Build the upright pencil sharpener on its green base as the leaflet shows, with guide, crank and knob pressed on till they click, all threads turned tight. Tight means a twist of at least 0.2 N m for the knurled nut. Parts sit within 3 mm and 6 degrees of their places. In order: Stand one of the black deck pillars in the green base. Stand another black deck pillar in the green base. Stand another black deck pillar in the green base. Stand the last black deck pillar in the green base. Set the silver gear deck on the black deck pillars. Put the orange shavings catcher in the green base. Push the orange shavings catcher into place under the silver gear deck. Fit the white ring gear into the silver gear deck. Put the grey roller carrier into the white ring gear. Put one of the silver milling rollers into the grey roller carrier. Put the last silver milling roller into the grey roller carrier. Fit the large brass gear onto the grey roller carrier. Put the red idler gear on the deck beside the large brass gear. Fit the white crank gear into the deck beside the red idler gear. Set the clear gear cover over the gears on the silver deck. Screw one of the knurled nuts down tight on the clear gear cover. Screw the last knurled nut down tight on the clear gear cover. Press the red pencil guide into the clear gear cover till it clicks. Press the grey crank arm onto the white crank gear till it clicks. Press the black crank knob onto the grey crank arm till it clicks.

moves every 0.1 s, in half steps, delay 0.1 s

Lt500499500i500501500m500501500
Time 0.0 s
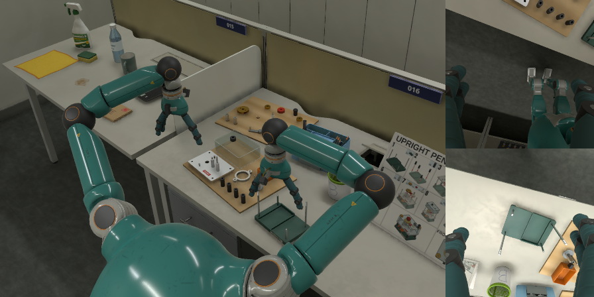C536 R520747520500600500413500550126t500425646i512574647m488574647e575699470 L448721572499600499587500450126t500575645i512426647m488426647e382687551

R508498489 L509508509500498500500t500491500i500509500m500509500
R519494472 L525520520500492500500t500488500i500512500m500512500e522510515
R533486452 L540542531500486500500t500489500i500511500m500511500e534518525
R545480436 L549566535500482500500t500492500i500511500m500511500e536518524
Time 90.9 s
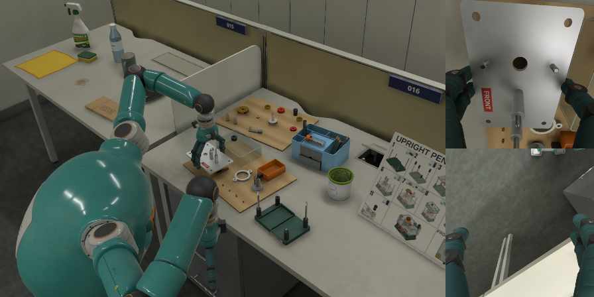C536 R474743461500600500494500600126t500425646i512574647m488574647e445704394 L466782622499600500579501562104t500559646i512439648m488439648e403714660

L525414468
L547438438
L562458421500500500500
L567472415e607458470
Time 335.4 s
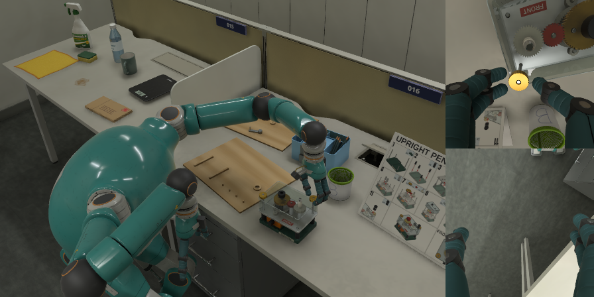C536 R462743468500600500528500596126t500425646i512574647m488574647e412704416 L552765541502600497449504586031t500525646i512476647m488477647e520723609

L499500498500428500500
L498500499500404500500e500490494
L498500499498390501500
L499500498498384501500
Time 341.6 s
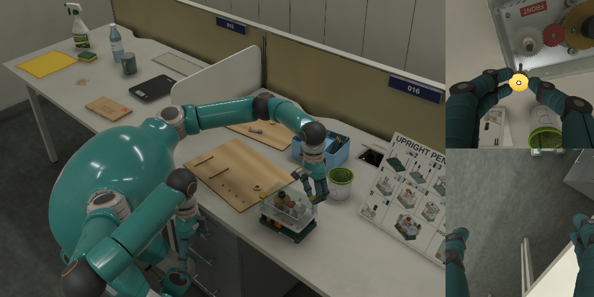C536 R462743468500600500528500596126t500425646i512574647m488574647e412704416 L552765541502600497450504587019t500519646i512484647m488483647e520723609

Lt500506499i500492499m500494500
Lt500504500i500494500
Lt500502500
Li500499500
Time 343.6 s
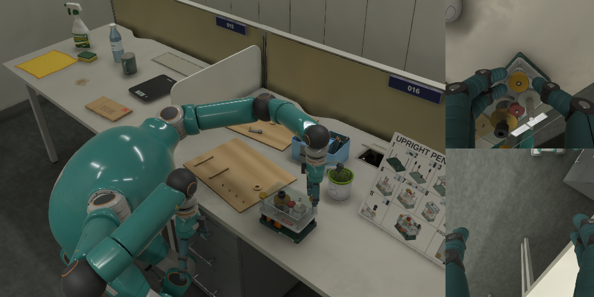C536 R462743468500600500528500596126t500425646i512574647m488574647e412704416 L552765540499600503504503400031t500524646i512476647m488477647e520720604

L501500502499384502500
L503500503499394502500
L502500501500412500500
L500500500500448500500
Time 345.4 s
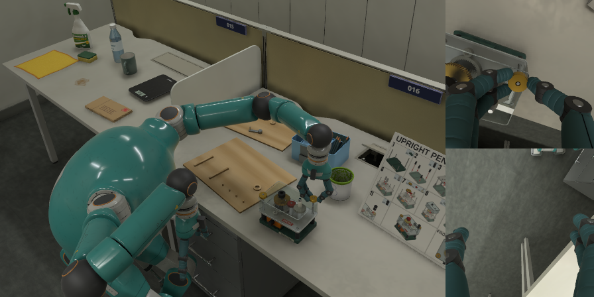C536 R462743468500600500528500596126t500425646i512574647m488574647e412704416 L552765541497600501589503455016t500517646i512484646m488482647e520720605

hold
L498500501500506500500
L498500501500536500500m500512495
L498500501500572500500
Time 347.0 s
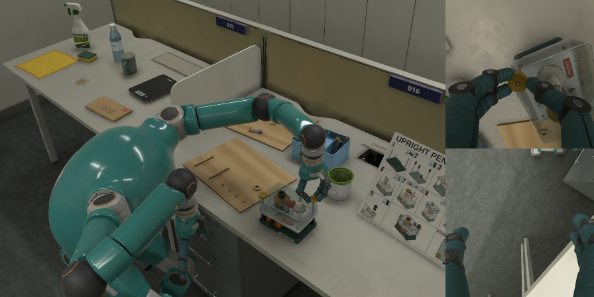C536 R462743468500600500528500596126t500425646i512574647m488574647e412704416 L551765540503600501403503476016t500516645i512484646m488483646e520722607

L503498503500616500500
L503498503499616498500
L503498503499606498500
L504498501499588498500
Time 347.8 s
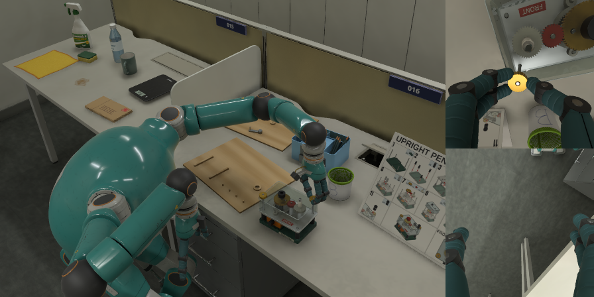C536 R462743468500600500529500596126t500425646i512574647m488574647e412704416 L551765541502600497450503587016t500516645i512484646m488483646e520723609

Lt500492497i500505498m500506498
Lt500501500i500501500m500501500
Lt500502500i500498500m500499500
Lt500502500i500497500m500497500
Lt500503500i500496500m500496500
Lt500506500i500494500m500494500
Lm500497500
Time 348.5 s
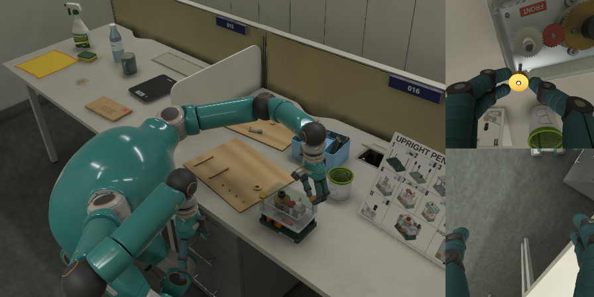C536 R462743468500600500528500596126t500425646i512574647m488574647e412704416 L552765541502600497450503586022t500520646i512481647m488480647e520722609

hold
Lt500501500
hold
L500500500500480500500
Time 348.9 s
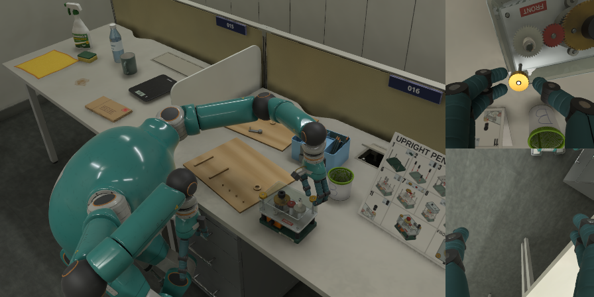C536 R462743468500600500528500596126t500425646i512574647m488574647e412704416 L552765541502600497450503586031t500525646i512477647m488477647e520722609

L500500500500446500500
L499500498500416500500
L499500498500396500500
L499500498498386501500
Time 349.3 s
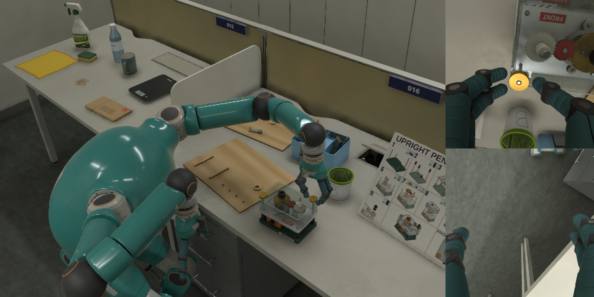C536 R462743468500600500528500596126t500425646i512574647m488574647e412704416 L552765541503600498422503563031t500525646i512477647m488477647e520722609

L499500498498382501500e499492496
L499500498499382502500
L499500498501384502500
L501500498500384500500
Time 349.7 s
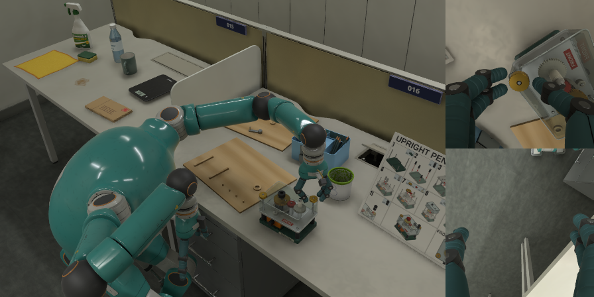C536 R462743468500600500529500596126t500425646i512574647m488574647e412704416 L551765541503600501404503471031t500525646i512477647m488477647e520721607

L501500498500382500500
L502500499500382500500
L500500500500384500500
L502500499498384501500
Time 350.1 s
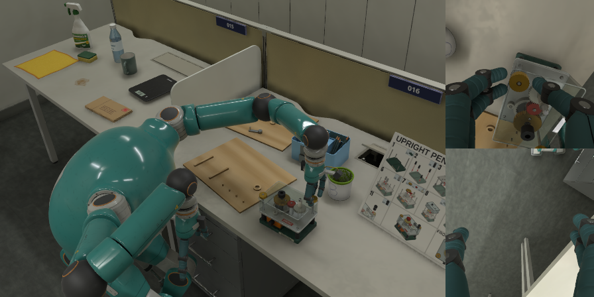C536 R462743468500600500529500596126t500425646i512574647m488574647e412704416 L552765540501600503451504413031t500525646i512477647m488477647e520721605

L502500499498382501500e499494498
L502502499501382502500
L502500501501384502500
L501502502500390500500
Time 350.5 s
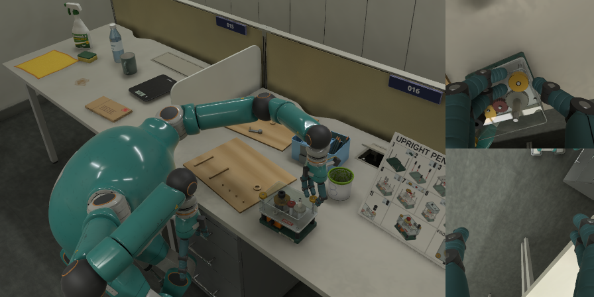C536 R462743468500600500528500596126t500425646i512574647m488574647e412704416 L552765540498600503545504411031t500525646i512477647m488477647e520720604

L501500502500400500500
L500502500500428500500
L500506500500466500500
L500508500
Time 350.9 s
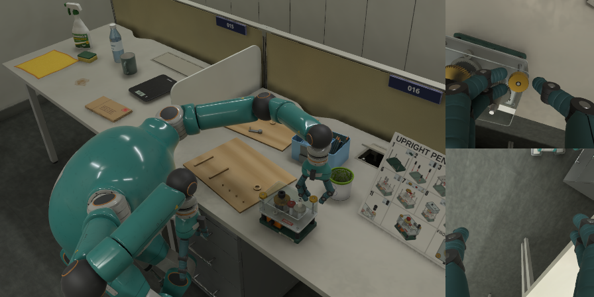C536 R462743468500600500528500596126t500425646i512574647m488574647e412704416 L552766540497600501589504454031t500525646i512477647m488477647e520720605

hold
hold
L500500500t500494499i500505500m500505500
L500496500
Lt500494500m500505500
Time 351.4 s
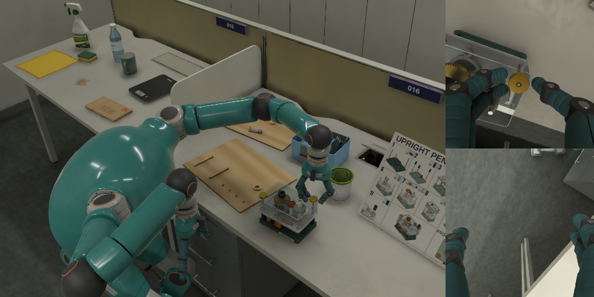C536 R462743468500600500528500596126t500425646i512574647m488574647e412704416 L552766541496600502590504456026t500522646i512479646m488479647e520720605

Lt500495500i500505500m500505500
Lt500501500i500505500m500505500
L501498502500506500500m500505500
L500498500500536500500t500495498i500502499m500502499
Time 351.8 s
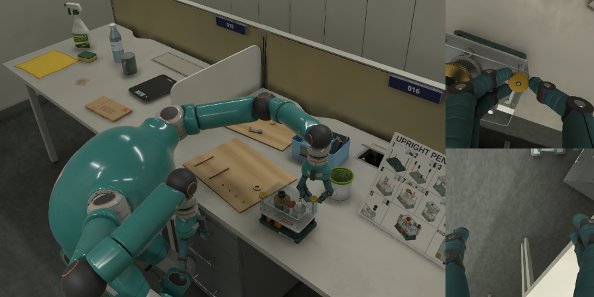C536 R462743468500600500529500596126t500425646i512574647m488574647e412704416 L552765541497600501589504455020t500519646i512483647m488483647e520720605

L502500499500572500500t500488497i500505498m500505498
L499500498500598500500t500484495i500510496m500510496
L498500499500610500500t500488495
L498500501499616498500t500487495i500511496m500511496
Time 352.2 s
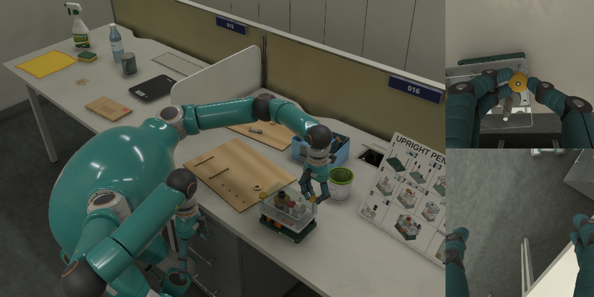C536 R462743468500600500529500596126t500425646i512574647m488574647e412704416 L552765540497600503551504414015t500517645i512484646m488485647e520720604

L498500501499618498500
L498500501500618500500m500511495
L498500501502618499500t500486494
L499500502499618498500
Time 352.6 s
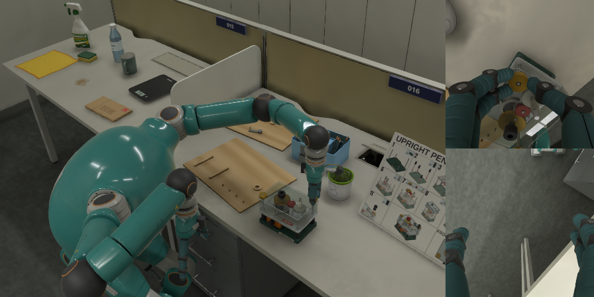C536 R462743468500600500528500596126t500425646i512574647m488574647e412704416 L552765540500600503466503406015t500517645i512485646m488485646e520721605

L499500502499616498500e499494513
L501500502500616500500
L501500502502618499500
L501500502501618498500
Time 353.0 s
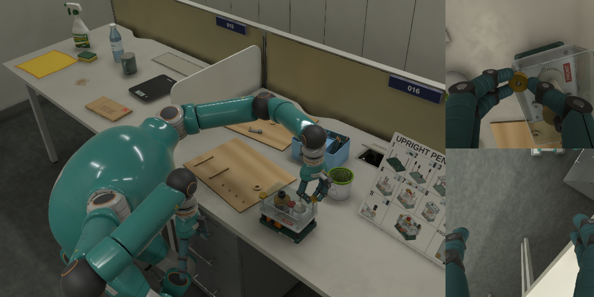C536 R462743468500600500528500596126t500425646i512574647m488574647e412703416 L551766541502600502406503465015t500517645i512485646m488485646e520721607

L501500502499618498500
L501498504500618500500
L502498501502614499500
L502500501502604499500
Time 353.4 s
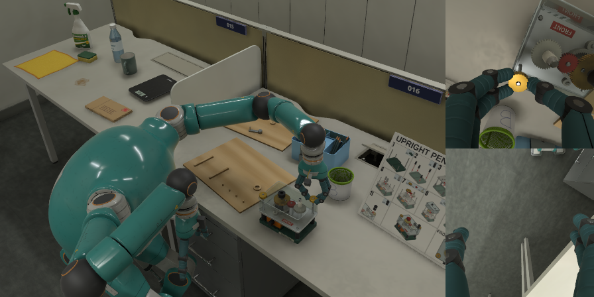C536 R462743468500600500528500596126t500425646i512574647m488574647e412704416 L551766541503600499414503550015t500517645i512485646m488485646e520722609

L502500501500588500500
L502498501500554500500
hold
hold
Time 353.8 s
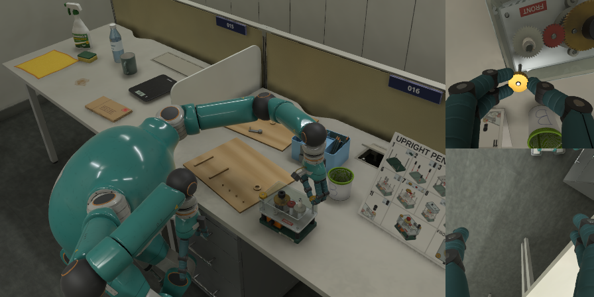C536 R462743468500600500529500596126t500425646i512574647m488574647e412704416 L551766541502600498451503587015t500517645i512485646m488485646e520723609

hold
Lt500493497i500505498m500505498
Lt500501500i500501500m500501500
Lt500502500i500499500m500499500
Lt500502500i500497500m500497500
Lt500503500i500496500m500496500
Lt500505500i500494500m500493500
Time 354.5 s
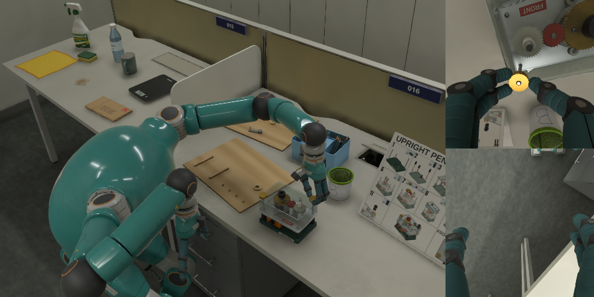C536 R462743468500600500528500596126t500425646i512574647m488574647e412703416 L552765541502600498450503587019t500519645i512483647m488483646e520722609

Li500494500
Li500497500
hold
hold
L500502500500480500500
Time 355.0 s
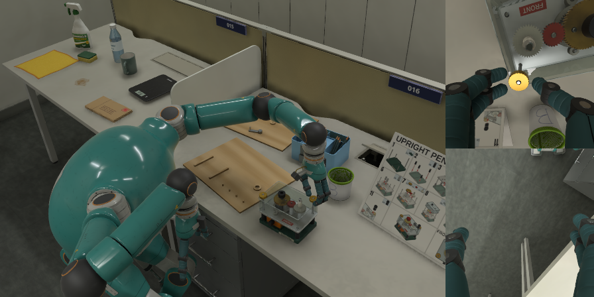C536 R462743468500600500528500596126t500425646i512574647m488574647e412704416 L552765541502600498450503587030t500524645i512477647m488477646e520722609

L498502499500446500500
L498500499498416501500
L499500498498396501500
L499500498500386500500
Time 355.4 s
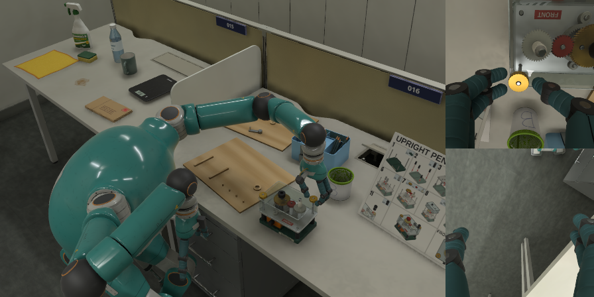C536 R462743468500600500528500596126t500425646i512574647m488574647e412704416 L551766541503600498423503564031t500524645i512477647m488477646e520722609

L499500498501382502500
L499500498498382501500
L501500498498382501500e500490492
L501500498500388500500
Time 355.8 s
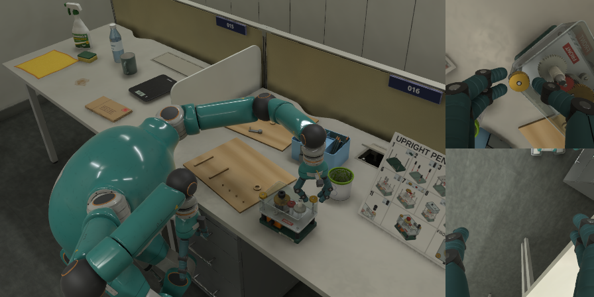C536 R462743468500600500528500596126t500425646i512574647m488574647e412704416 L551766541503600501402503482031t500524645i512477647m488477646e520722607

L499500496501400502500
L499500498500428500500
L501500502500466500500
L501500502
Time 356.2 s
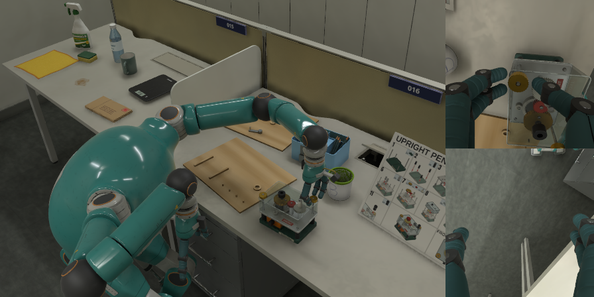C536 R462743468500600500529500596126t500425646i512574647m488574647e412704416 L552766540502600503437503422030t500524645i512477647m488477646e520721605

hold
hold
Lt500496500i500505500m500505500
hold
Lt500496500i500505500
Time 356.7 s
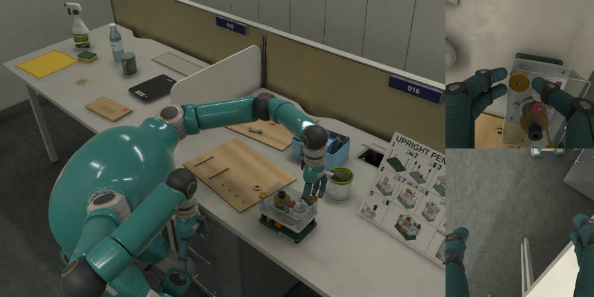C536 R462743468500600500528500596126t500425646i512574647m488574647e412704416 L552765541501600503440503420029t500523645i512477647m488477646e520721605

Lt500496500i500505500m500505500
Lt500496500i500505500m500505500
Lt500501500i500505500
Lt500499500i500501500m500501500
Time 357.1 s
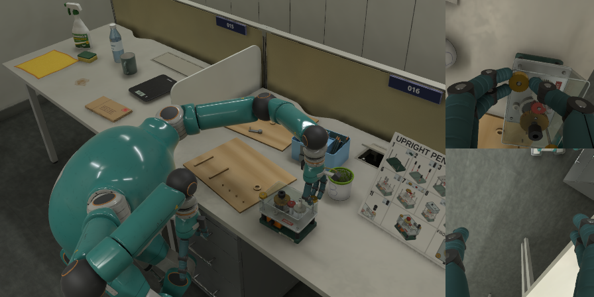C536 R462743468500600500528500596126t500425646i512574647m488574647e412704416 L552765540501600503440503420019t500519646i512483647m488483647e520721605

Lt500494498i500504498m500504498
L499500498t500487496i500507497m500508497
Lt500484494i500511496m500511496
hold
Lt500485494i500511496m500512496
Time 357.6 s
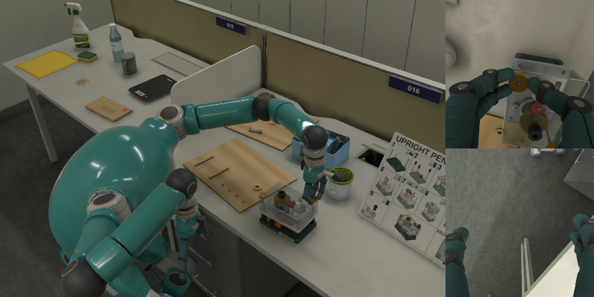C536 R462743468500600500528500596126t500425646i512574647m488574647e412704416 L552766540501600503440503420016t500518645i512485646m488484646e520721605

L500498500500520500500
L500498500500552500500
L501500502500582500500
L501498502499600498500
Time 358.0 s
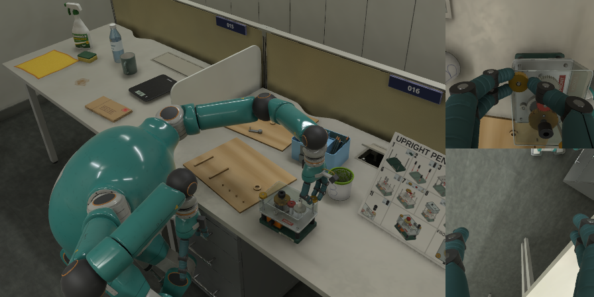C536 R462743468500600500528500596126t500425646i512574647m488574647e412704416 L551766540502600503422503438016t500517645i512485646m488484646e520721606

L501498502499608498500
L501500502502612499500
L501500502502612499500
L501498502500612500500
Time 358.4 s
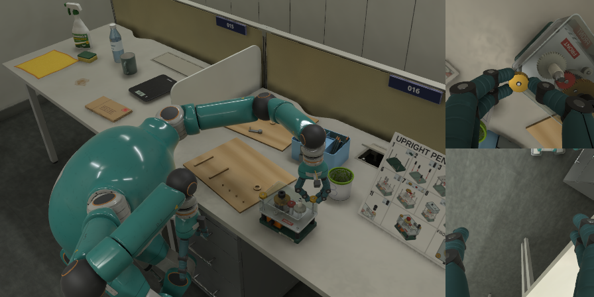C536 R462743468500600500528500596126t500425646i512574647m488574647e412704416 L551766541503600501400503504016t500518645i512485646m488484646e520722607

L502498501500606500500
L502498501499594498500
L502498501499568498500
L502498501500532500500
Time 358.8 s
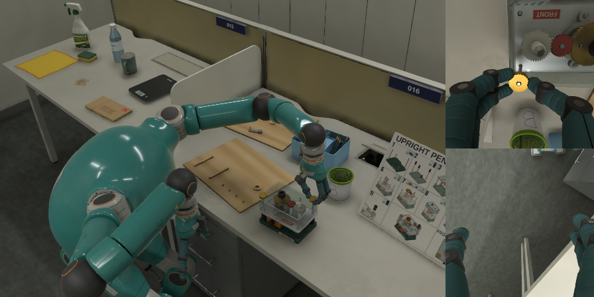C536 R462743468500600500528500596126t500425646i512574647m488574647e412704416 L551766541503600498436504577016t500518645i512485646m488484646e520723609

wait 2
Lt500489496i500508497m500509497
Lt500496499i500503499m500503499
Lt500501500i500499500m500499500
Lt500502500i500498500m500498500
L500500500t500503500i500497500m500497500
Lt500503500i500496500m500496500
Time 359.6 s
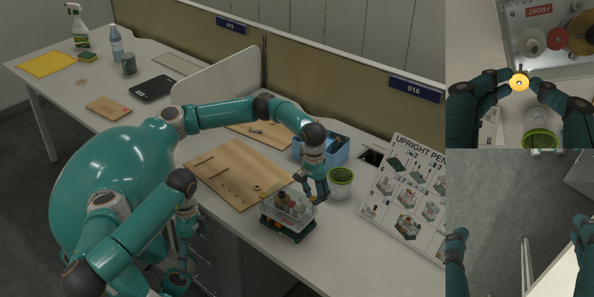C536 R462743468500600500528500596126t500425646i512574647m488574647e412704416 L552765541502600498442503582021t500520646i512483647m488482647e520723609

Lt500505500i500494500m500495500
Lt500503500m500496500
hold
L500500500
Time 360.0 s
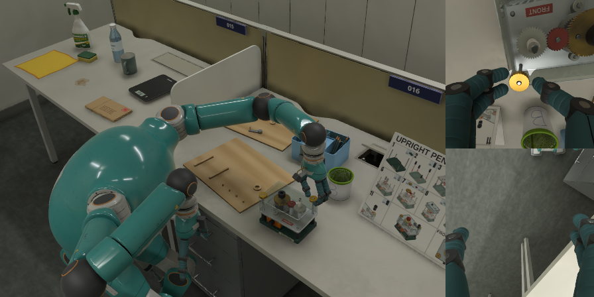C536 R462743468500600500528500596126t500425646i512574647m488574647e412704416 L552765541502600498442503581030t500525646i512478647m488478647e520723609

L500500500500494500500i500499500
L500500500500464500500
L499500498500432500500
L499500498500406500500
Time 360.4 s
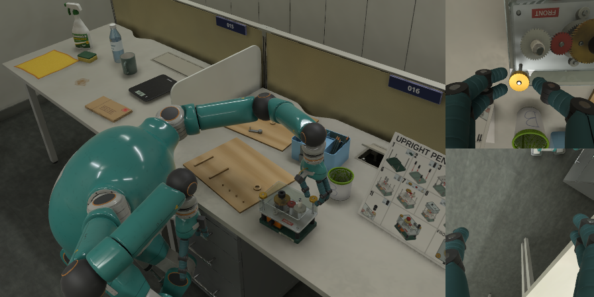C536 R462743468500600500528500596126t500425646i512574647m488574647e412704416 L552765541503600498433503574031t500525646i512477647m488477647e520723609

L499500498500392500500e500490492
L499500498498388501500
L499500498498386501500
L499500498499386502500
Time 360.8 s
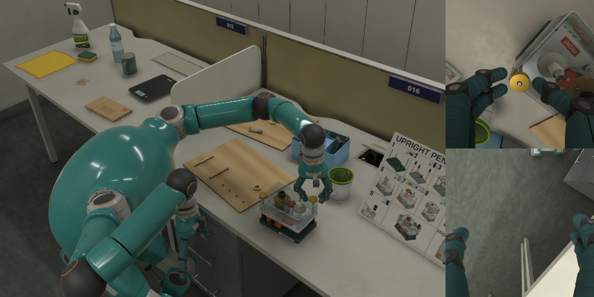C536 R462743468500600500528500596126t500425646i512574647m488574647e412704416 L552765541504600500400504508031t500525646i512477647m488477647e520721608

L501500498499386502500
L499500498500386500500
L502500499500386500500
L502500499500386500500
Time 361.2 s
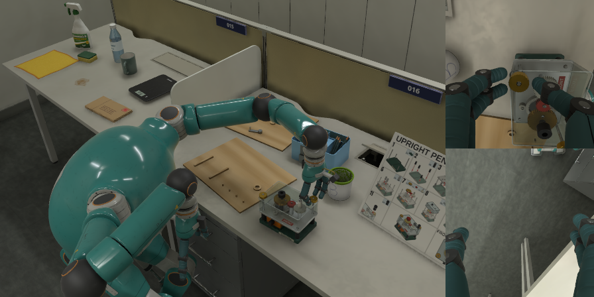C536 R462743468500600500528500596126t500425646i512574647m488574647e412704416 L552765540502600503436503423031t500524646i512477647m488477647e520721606

L502500499500386500500
L502500499498386501500e501492496
L502500499498386501500
L501500502500386500500
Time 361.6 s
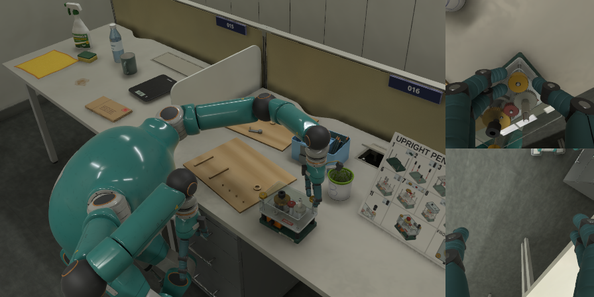C536 R462743468500600500529500596126t500425646i512574647m488574647e412704416 L552766540499600503516503401031t500524646i512477647m488477647e520720604

L501500502500388500500
L502500501499398502500
L502500501499414502500
L501500502500448500500
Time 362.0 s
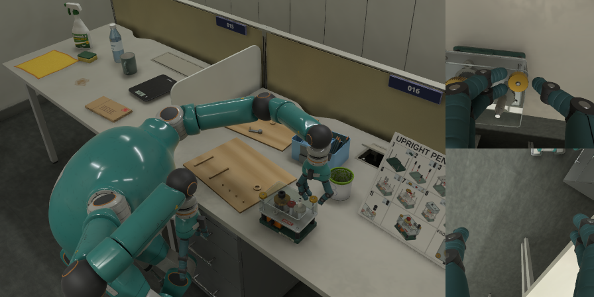C536 R462743468500600500529500596126t500425646i512574647m488574647e412704416 L552765540497600501581503442031t500524646i512477647m488477647e520720605

hold
L500500500
L500500500500500500500
hold
Lt500495500i500504500m500505500
Li500505500
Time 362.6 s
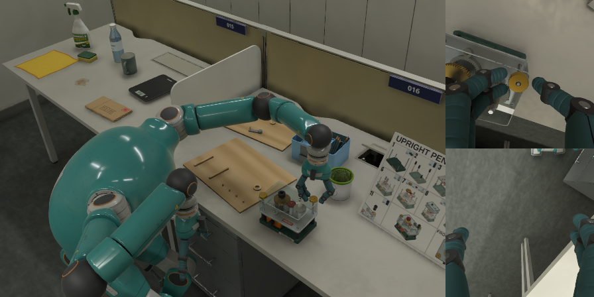C536 R462743468500600500528500596126t500425646i512574647m488574647e412704416 L552765541497600501589503455030t500524646i512477647m488477647e520720605

Lt500494500i500505500m500506500
Lt500494500i500505500m500506500
Lt500494500i500505500m500506500
Lt500500499i500505500m500501500
